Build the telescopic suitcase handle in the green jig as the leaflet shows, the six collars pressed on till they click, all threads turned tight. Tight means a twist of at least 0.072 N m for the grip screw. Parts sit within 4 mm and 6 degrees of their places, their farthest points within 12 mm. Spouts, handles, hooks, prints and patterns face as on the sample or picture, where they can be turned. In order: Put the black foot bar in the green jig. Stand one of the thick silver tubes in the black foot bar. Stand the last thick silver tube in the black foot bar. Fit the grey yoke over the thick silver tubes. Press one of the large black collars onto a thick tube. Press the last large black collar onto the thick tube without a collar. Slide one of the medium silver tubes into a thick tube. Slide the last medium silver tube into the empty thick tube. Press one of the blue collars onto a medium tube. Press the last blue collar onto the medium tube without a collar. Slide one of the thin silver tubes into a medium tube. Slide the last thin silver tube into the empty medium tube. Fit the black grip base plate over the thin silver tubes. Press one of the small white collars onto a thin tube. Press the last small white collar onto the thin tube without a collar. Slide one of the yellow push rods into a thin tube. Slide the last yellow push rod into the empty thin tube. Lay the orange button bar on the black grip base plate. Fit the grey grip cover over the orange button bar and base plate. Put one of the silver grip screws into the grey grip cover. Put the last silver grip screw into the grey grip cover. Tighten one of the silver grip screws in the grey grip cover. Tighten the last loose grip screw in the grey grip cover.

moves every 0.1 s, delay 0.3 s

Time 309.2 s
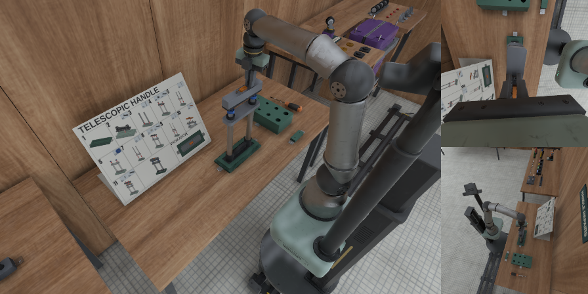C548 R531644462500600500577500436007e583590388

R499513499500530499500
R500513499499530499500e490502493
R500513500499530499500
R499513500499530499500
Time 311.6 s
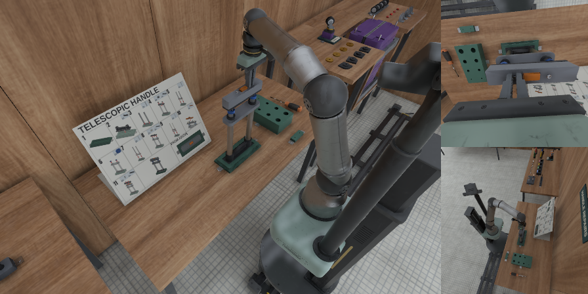C548 R531643462500600500432500427007e567595379

hold
hold
hold
hold
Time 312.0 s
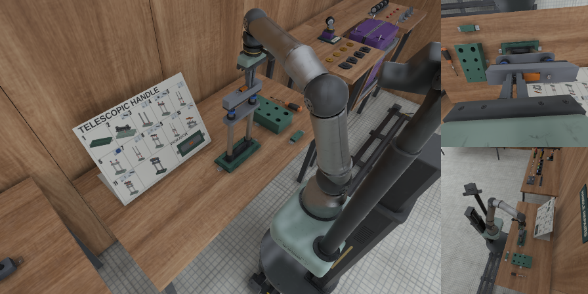C548 R531643462500600500432500426007e567594379

R500501500
hold
hold
R500501500500500500510
R500501500500500500506
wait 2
R499497499
R499490498
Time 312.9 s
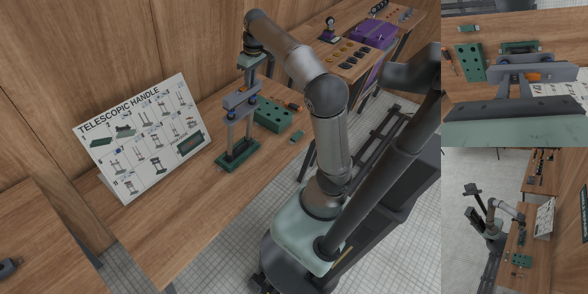C548 R531644462500600500432500426013e567594379

R494489494
R485494486
R479498480
R479500478
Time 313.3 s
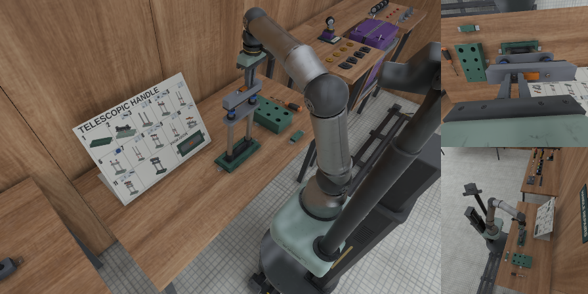C548 R531642461500600500432500426013e567594379

R481500481
R485500485
R491500491500488500500
R496500496500467500500
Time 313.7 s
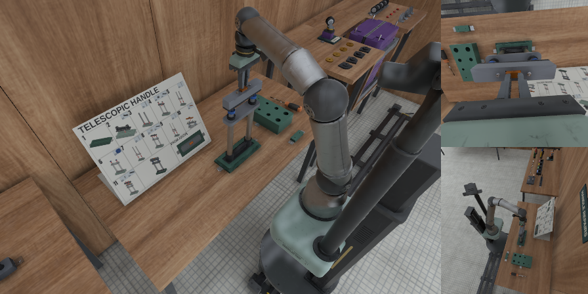C548 R524640454500600500432500426013e566595375

R499500499499452500500
R500500500499447500500
R500500501500447501500
R500500500500448501500
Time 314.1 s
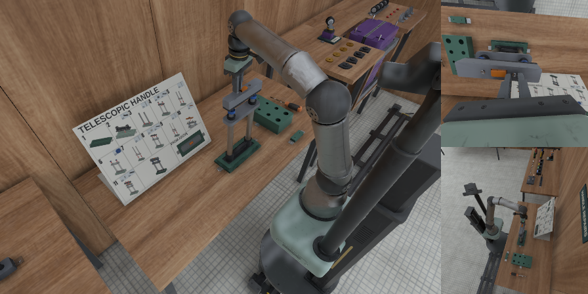C548 R519640449501600500451501413013e568594375

R501500500500448500500
R500500500500448500500
R500500500500447500500
R500500500500447500500
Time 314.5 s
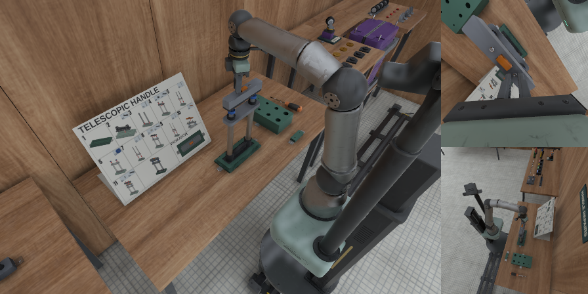C548 R519640449500600500528500404013e579591382

R500500500500447500500
R500501500499448500500
R500501500499448500500
R500500500500447500500
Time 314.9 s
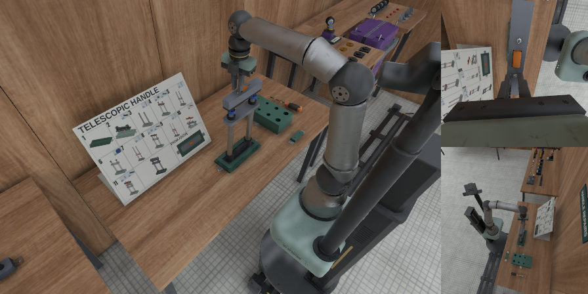C548 R519640449500600500593500463013e583590386

R500499500500447500500
R500500500500448500500
R500500500500448500500e500500499
R500500500500447500500
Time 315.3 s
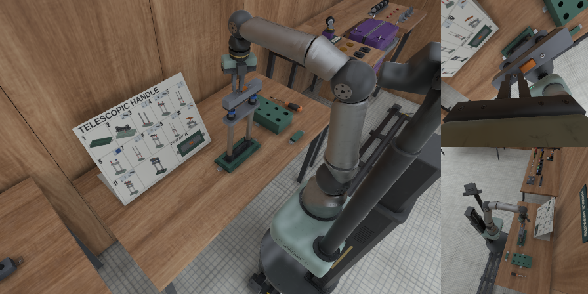C548 R519640449500600500591500540013e585589388

R499500499500447500500
R500500500500448500500
R500500500500447500500
R500500500500447500500
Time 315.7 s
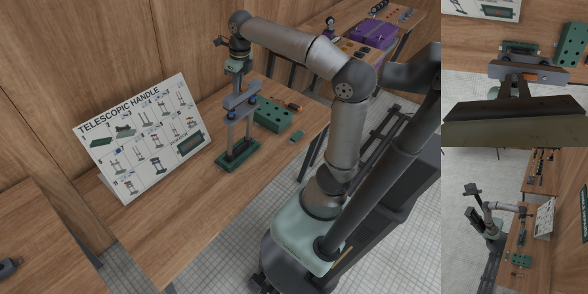C548 R519640449500600500544500590013e585589388

R500500500500447500500
R500500500500447500500
R500500500500448500500
R500500500500448500500
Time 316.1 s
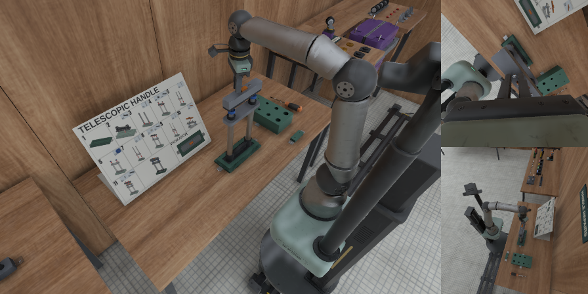C548 R519640449500600500467500594013e586589388

R500500500500459500500
R500500501500480500500
R500500500
hold
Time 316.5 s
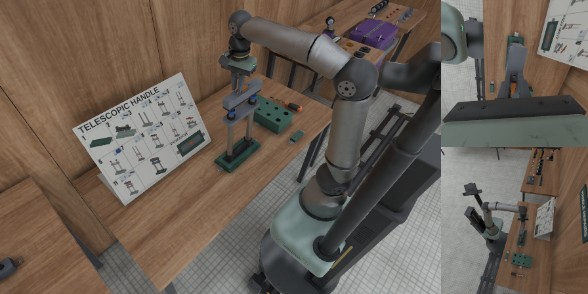C548 R519640449500600500409500542013e586589389

hold
hold
R500504500500500500503
R501507500
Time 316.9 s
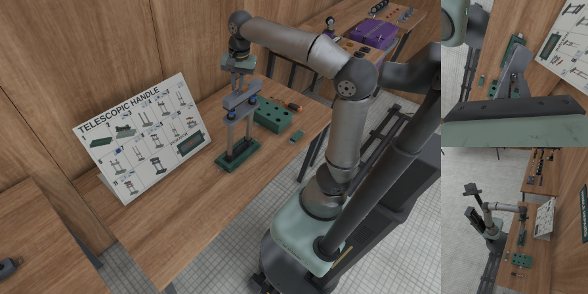C548 R519640449500600500403500526013e586589389

R501508500
R500507500
R500504500
hold
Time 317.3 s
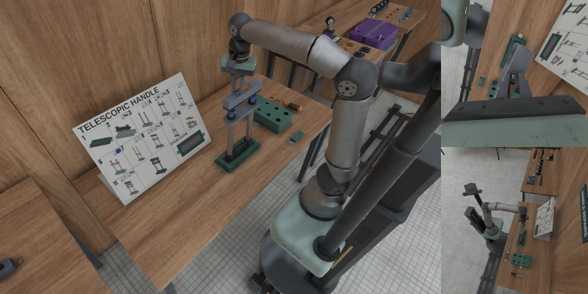C548 R519642449500600500403500526016e587589389

R500500500
hold
hold
hold
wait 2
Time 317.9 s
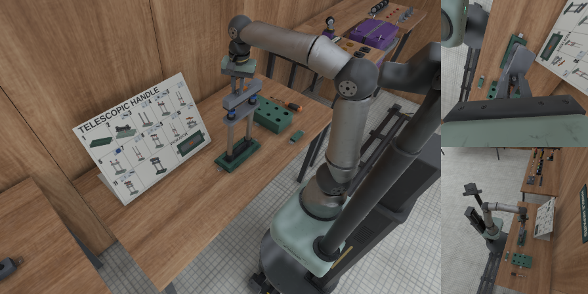C548 R519643449500600500403500526016e587589389

hold
R500499500500500500484
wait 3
R500500501500512500500
R500500500500533500500
R500500500500547500500
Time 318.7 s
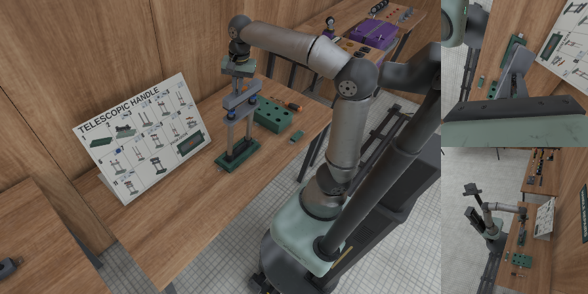C548 R519643449500600500403500526008e587589389

R500500500500552500500e497500497
R500500500500553500500
R500500499500552500500
R501500500500552500500
